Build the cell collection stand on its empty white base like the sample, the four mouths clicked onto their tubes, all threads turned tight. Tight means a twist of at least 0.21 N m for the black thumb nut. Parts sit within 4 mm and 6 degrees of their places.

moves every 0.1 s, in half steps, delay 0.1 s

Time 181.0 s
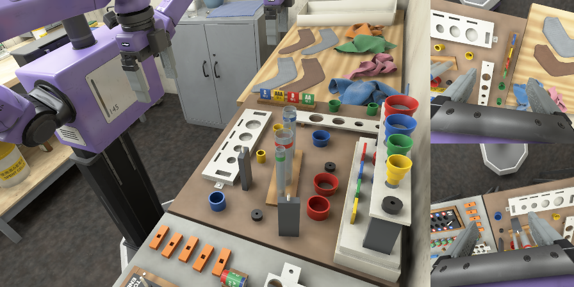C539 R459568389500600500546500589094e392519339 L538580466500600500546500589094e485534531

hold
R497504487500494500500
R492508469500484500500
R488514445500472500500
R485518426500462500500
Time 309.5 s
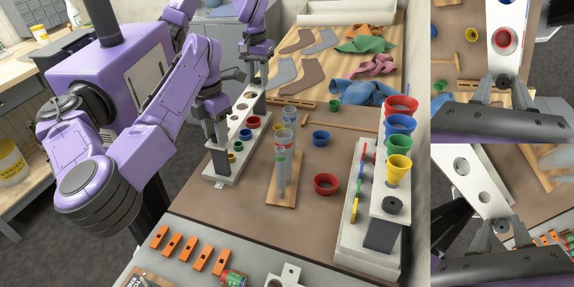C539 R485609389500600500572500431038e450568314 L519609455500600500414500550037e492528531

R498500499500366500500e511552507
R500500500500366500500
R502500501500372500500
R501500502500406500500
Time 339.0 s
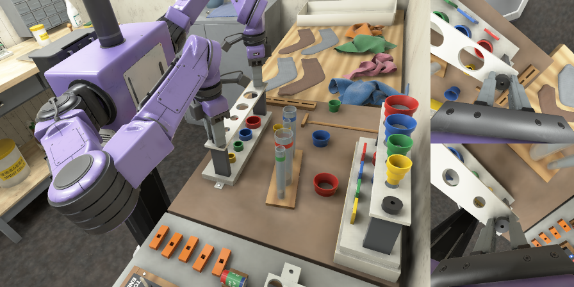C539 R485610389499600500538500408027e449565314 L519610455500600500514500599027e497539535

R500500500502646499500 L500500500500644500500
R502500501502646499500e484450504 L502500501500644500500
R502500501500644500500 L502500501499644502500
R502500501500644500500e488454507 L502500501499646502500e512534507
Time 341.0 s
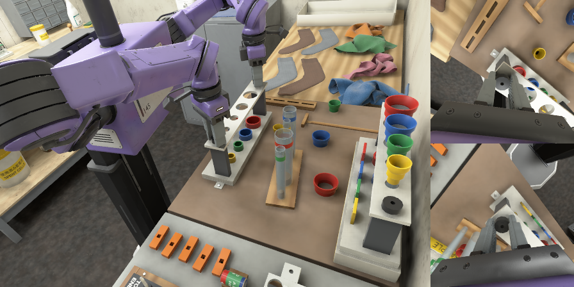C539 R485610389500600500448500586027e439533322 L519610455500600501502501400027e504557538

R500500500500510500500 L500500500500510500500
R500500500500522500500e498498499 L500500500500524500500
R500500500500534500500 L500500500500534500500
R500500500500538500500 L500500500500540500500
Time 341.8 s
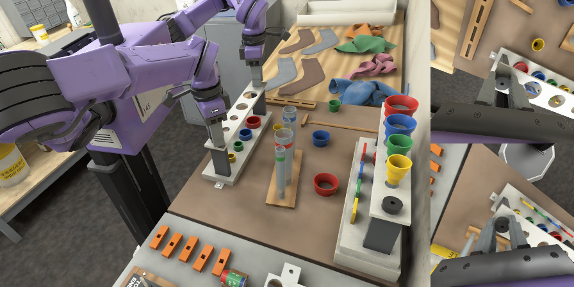C539 R485610389500600500472500596027e439531323 L519610455500600500476500403027e504558538

hold
hold
hold
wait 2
L502500501
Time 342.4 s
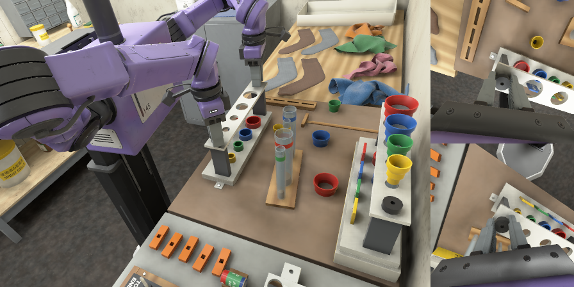C539 R485610389500600500477500597027e438530324 L519610455500600500471500404027e504558538

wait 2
R500500500500514500500 L502500501500516500500
R500500500500528500500 L502500501500532500500e505514497
R500500500500540500500e496488507 L502500501500546500500
R500500500500546500500 L502500501500550500500
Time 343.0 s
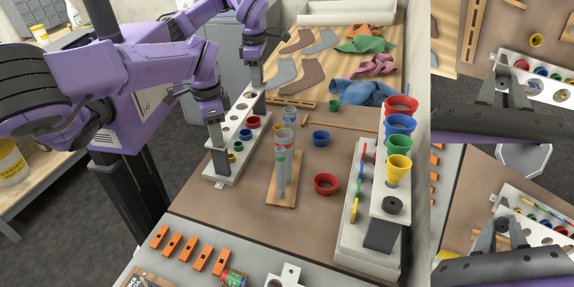C539 R485610389500600500484500599027e438529324 L519610455500600500463500407027e504558538

R500500500500548500500 L502500501500552500500
R501500498500546500500 L499500502500550500500
R501500498500532500500 L499500502500536500500
R501500498500518500500
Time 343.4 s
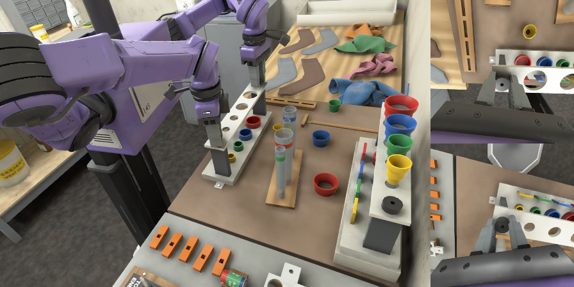C539 R485610389500600501509499600027e437527326 L519610455500600500440500420026e505561538

hold
hold
hold
R502500499498512499500
R502500499498526499500
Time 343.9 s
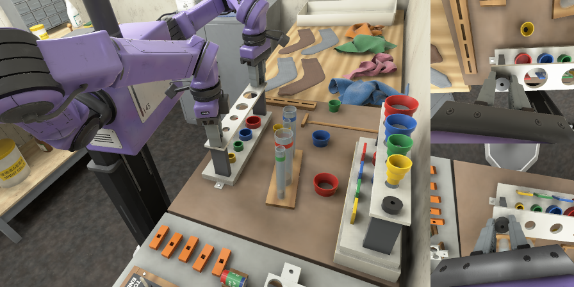C539 R485610389500600501514499599026e437526326 L519610455500600500436500423026e505561538

R501500498498536499500e497488512
R501500498500540500500
R500500500500542500500
R500500500500540500500
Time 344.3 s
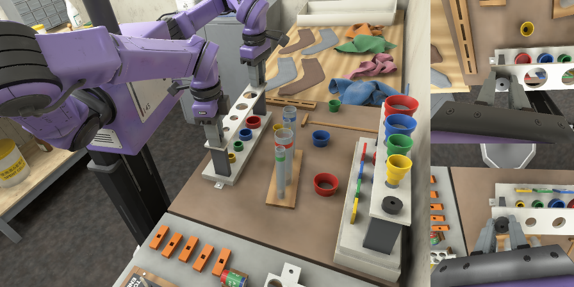C539 R485610389500600500529500596026e436524328 L519610455500600500435500424026e505561538

R500500500500530500500
hold
hold
hold
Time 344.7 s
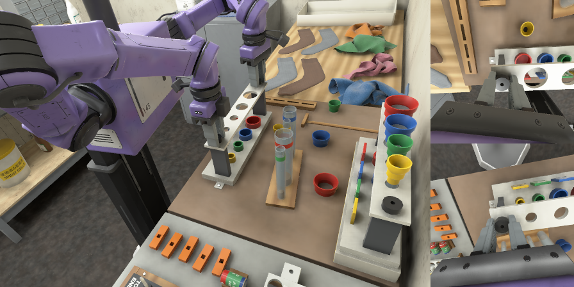C539 R485610389501600500544499590026e435522329 L519610455500600500435500424026e505561538

hold
L500500500500500500500
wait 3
R500500500500502500511 L500500500500500500511
hold
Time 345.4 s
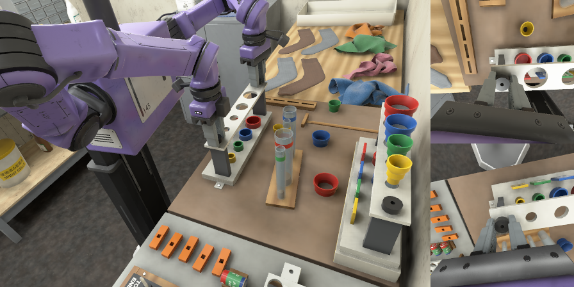C539 R485610389500600500545499589026e435522330 L519610455500600500435500424026e505561538

hold
hold
R502488499
R502464499500502500500
R514440495500506500500 L501490502
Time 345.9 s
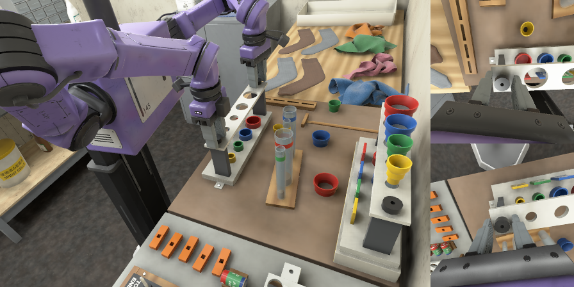C539 R485610389500600500546499589037e435522330 L519610455500600500435500424037e505561538

R534434490500514500500 L502464507502498501500
R560442483500524500500e507488519 L508440515502492499500
R592454475499534502500e530492527 L521434530502482501500
R612462468499542502519e547496533 L533440546500468500500
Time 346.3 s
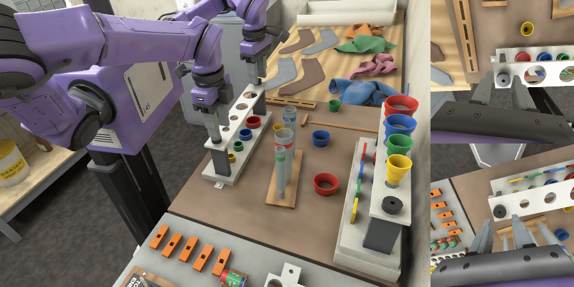C539 R489600388501600500551499586037e432519331 L519605456500600500436500423037e505559538

R623466465498548501500e555498542 L544452559500458500500
R623466467498548499500e557500544 L548458569500452500500
R617470467498546499500e557504544 L549460571500452500500
R603478472499540498500e554508539 L549460571500450500500
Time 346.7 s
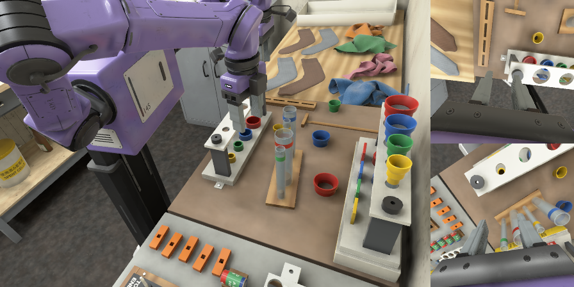C539 R508594383499600500571501571056e441519337 L526596464500600500453500412037e500558543

R581498474499532498500 L548462569500452500500
R559516483501522498500 L544468561502456501500
R534532490 L535474549502466501500
R516536496500506500500 L524482533502476501500
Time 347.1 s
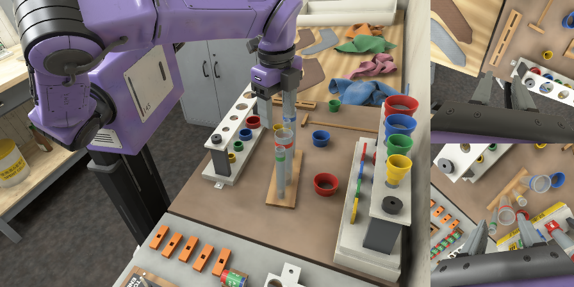C539 R523592379499600500583501555056e449521343 L533590476500600500478500402037e495558547

R504528499
L504496507
hold
hold
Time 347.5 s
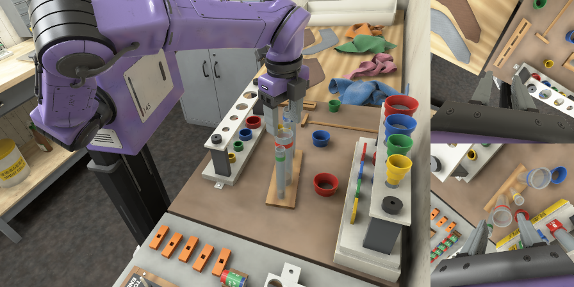C539 R525597378499600500585501553056e451522343 L537588480500600500489500401037e494558548

hold
R501526498501498498500
R499552498
R499568498501498498500
R501562498e515520490
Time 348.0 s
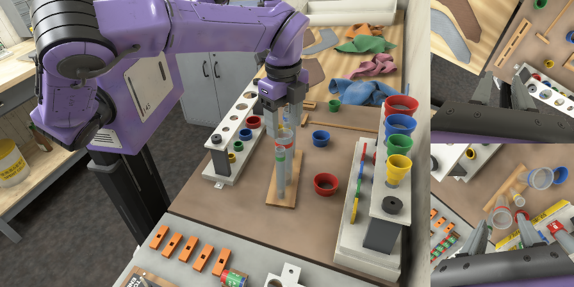C539 R525600378500600500584500554056e452523343 L536588480500600500489500401037e494558548

R501540498
hold
hold
R498500501500500500480
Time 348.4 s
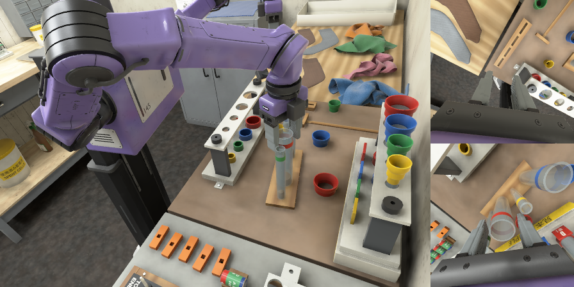C539 R525608378500600500584500554056e454526342 L537588480500600501489500401037e494558548

hold
R500500500
hold
R500500500500500500494
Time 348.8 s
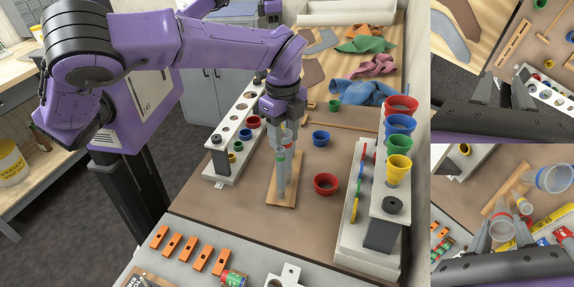C539 R524608378500600500584500554041e454526342 L536588480500600500489500401037e494558548

hold
R500500500
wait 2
R500480500
R500460500
R500442500
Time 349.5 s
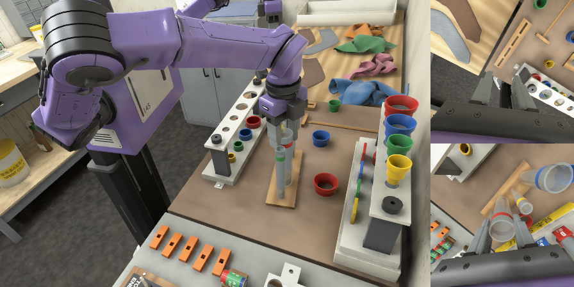C539 R525607378500600500584500554041e454525342 L537588480500600501489500401037e494558548

R498436499
R500430500e482484504
R500424500e482484504
R499402502e479480509
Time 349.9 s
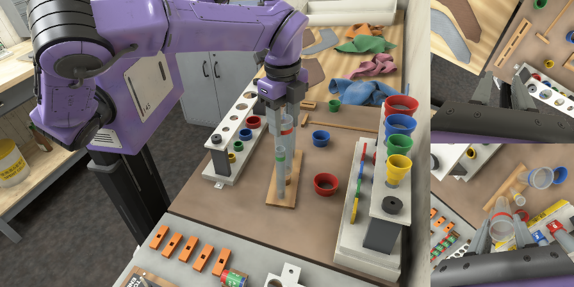C539 R524597378500600500584500554041e451522343 L536588480500600500489500401037e494558548

R498382506e476472519
R497364510e478468529
R496360515e482468537
R494372531e487470542
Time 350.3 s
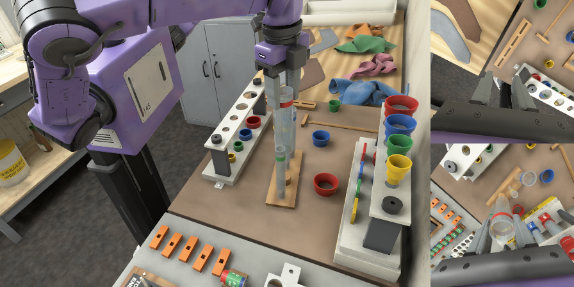C539 R524578378500600500584500554041e447518345 L536588480500600501489501401037e494558548

R490396551e493474548
R484434585e498476555
R476468614e500480562
R471496633e503482565
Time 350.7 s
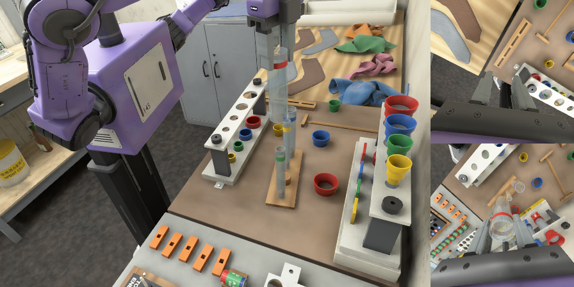C539 R523562388500600500584500554041e446514352 L536588480500600501489501401037e494558548

R470510641e505486568
R470516641e508490570
R470516641e509494575
R470518641e510500579
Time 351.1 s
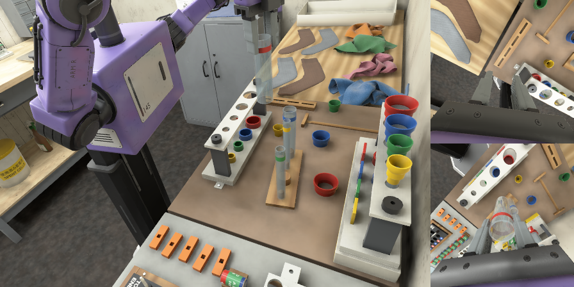C539 R518563410500600499584500554041e447511364 L536588480500600501489500401037e494558548

R469518641e509504581
R471522633e510508577
R475526616
R482536582501500498500
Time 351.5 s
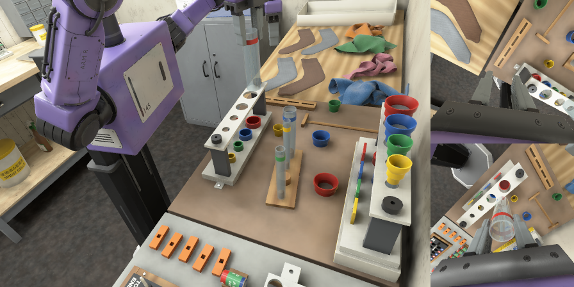C539 R513566433500600499584500554041e449511377 L536588480500600501489500401037e494558548

R489544549
R494544521e509508505
R498540506e515508492
R500526500
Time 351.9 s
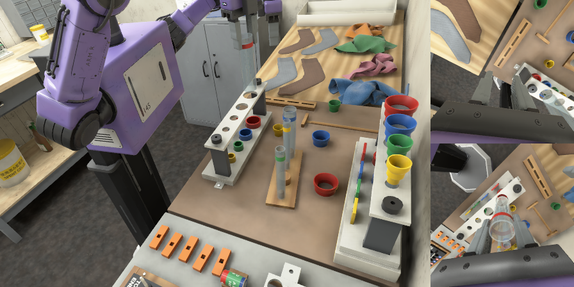C539 R511573441501600499584500554041e450513384 L536588480500600500489500401037e494558548

hold
hold
hold
hold
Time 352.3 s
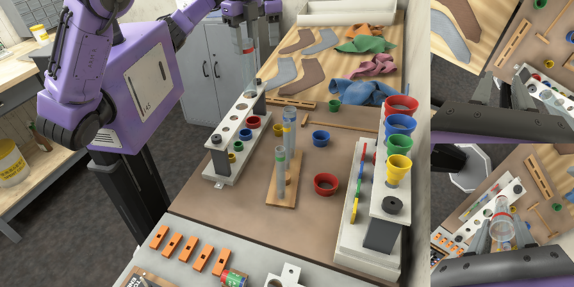C539 R511575441501600500584499554041e451513382 L537588480500600500489500401037e494558548

hold
R500500500
R500504500499500502500
R498508499
R498512499
R498512499
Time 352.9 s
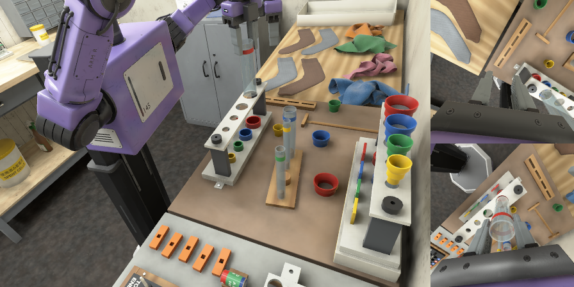C539 R511576441500600499584500554041e452514383 L536588480500600500489500401037e494558548

R500514500
R500512500
hold
hold
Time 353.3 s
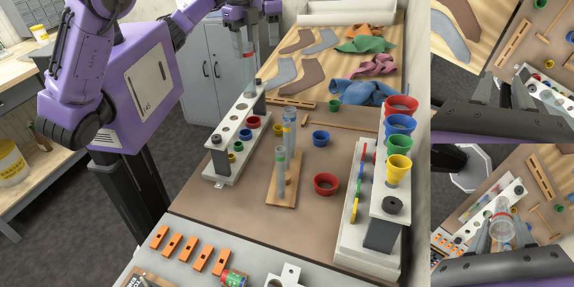C539 R511578441500600500584500554041e452514383 L536588480500600500489500401037e494558548

hold
hold
R501528498
R500556500
R500586500
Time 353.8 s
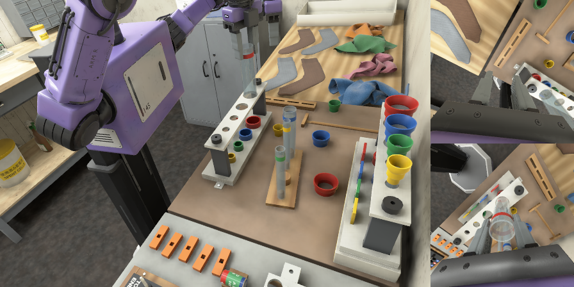C539 R511580441500600499584500554041e452514383 L536588480500600500489500401037e494558548

R500598500e523518500
R500592500
R498578499
R498560499
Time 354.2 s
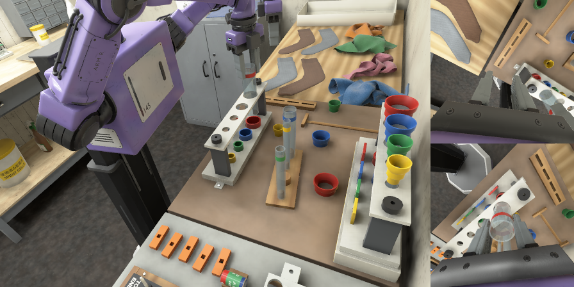C539 R511596441500600499584501554041e455517383 L537588480500600500489500401037e494558548

R498546499
R500538500e515514498
R500536500e519516493
R500534500e520518489
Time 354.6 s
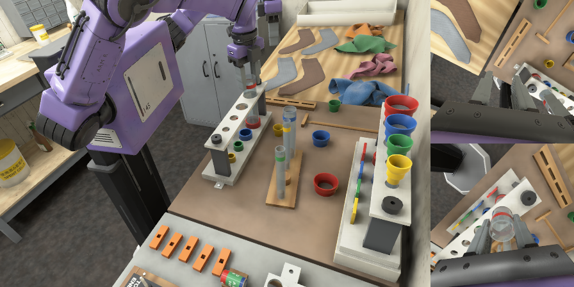C539 R511603441500600499584500554041e458519384 L536588480500600500489500401037e494558548

R500532500e517516490
hold
R498510499
hold
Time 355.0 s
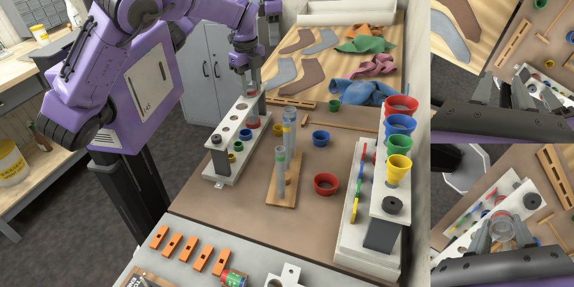C539 R511608441500600499584500554041e461521383 L537588480500600500489500401037e494558548

hold
hold
R500500500502500501510
hold
hold
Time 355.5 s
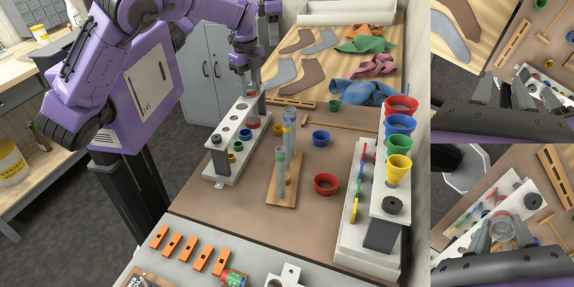C539 R511608441500600500584500554051e461521382 L537588480500600500489500401037e494558548

hold
R500496500
R501472498
R503444495
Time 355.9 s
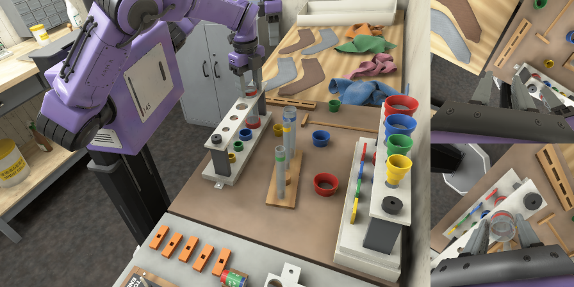C539 R511608441500600500584500554051e461522382 L536588480500600500489500401037e494558548

R513430475
R526434451
R542450420e497496448
R555462397e504504437
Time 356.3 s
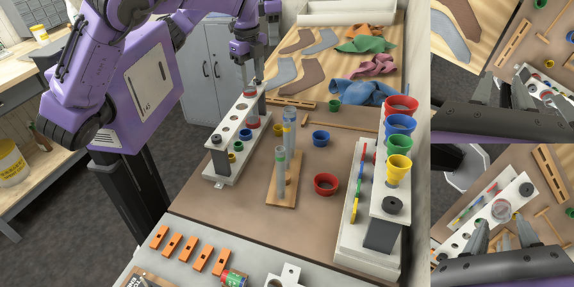C539 R514598437500600500584500554051e458519379 L536588480500600500489500401037e494558548

R563472382e508510432
R566474377500500500497e507512434
R564476378e508514440
R560480384e508516448
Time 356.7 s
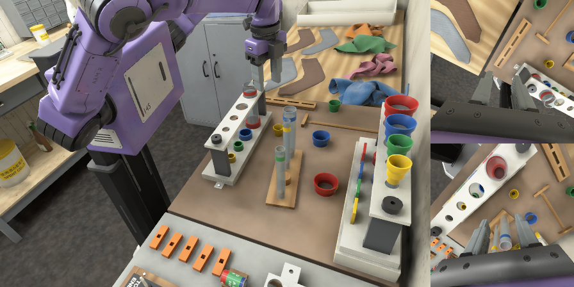C539 R524593419500600501584500554048e459520369 L537588480500600500489500401037e494558548

R551496404e511518459
R539514425e512520470
R525530455e513518481
R513538476
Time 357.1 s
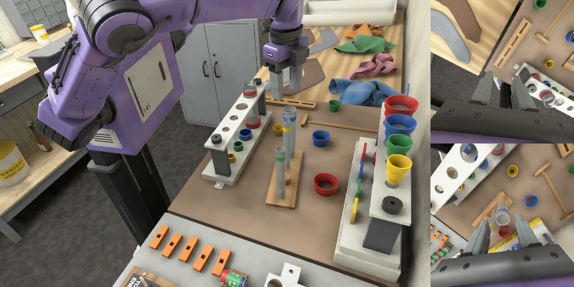C539 R532593403500600501584500554048e461523361 L536588480500600500489500401037e494558548

R504528493
hold
hold
hold
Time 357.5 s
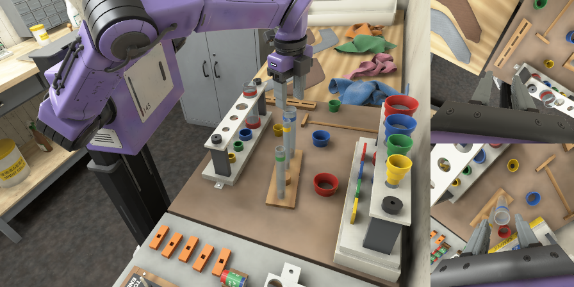C539 R533597401500600501584500554048e462525360 L537588480500600500489500401037e494558548

hold
R500528500
R500554500498498499500
R498570499
R500564500
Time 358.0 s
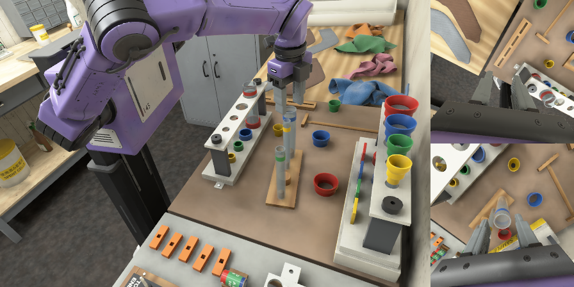C539 R533602401500600500584500554048e463525360 L536588480500600500489500401037e494558548

R498542499e512516495
Re508512494
R500506500
R500500500500500500480
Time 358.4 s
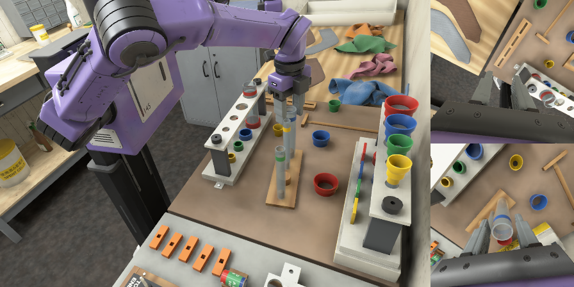C539 R533609401500600500584500555048e465528359 L537588480500600500489500401037e494558548

R500500500
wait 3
R500500500500500500494
hold
hold
R500482500
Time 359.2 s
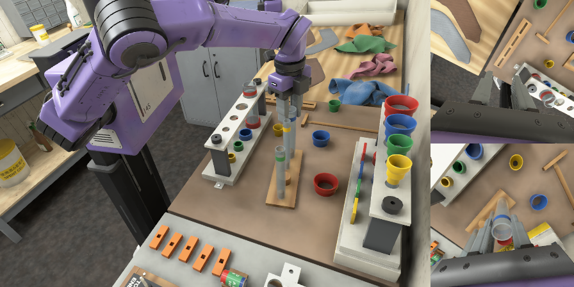C539 R533609401500600499584500555033e465528359 L536588480500600500489500401037e494558548

R500460500
R498436501
R493422504500496500500
R476414520500488500500
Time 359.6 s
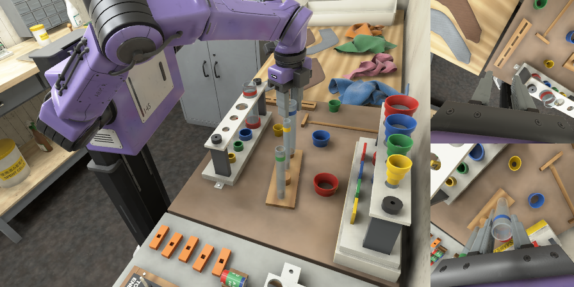C539 R533602401500600500584500555033e464526360 L537588480500600501489500401037e494558548

R457408536500478500500e467466501
R438408552500470500500e462462502
R428408561499464502500e460462504
R420410568499460502500e460462510
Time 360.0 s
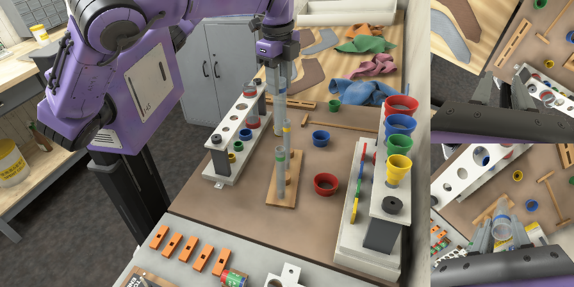C539 R526588407501600500576500565033e458521360 L537588480500600500489500401037e494558548

R419414571499458502500e461466512
R419422569500458500500e463470513
R422434566500460500500e469476515
R431454558500466500500
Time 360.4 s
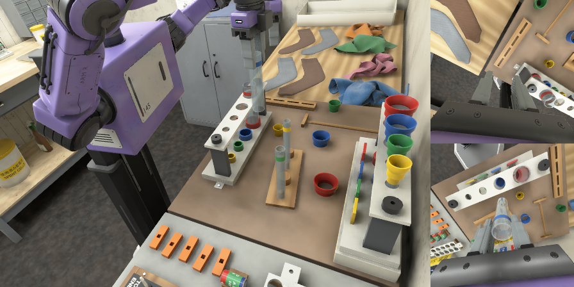C539 R513574419501600499560500580033e452515362 L536588480500600500489500401037e494558548

R444474547499472502500
R463502531499480502500
R478524519
R489536510
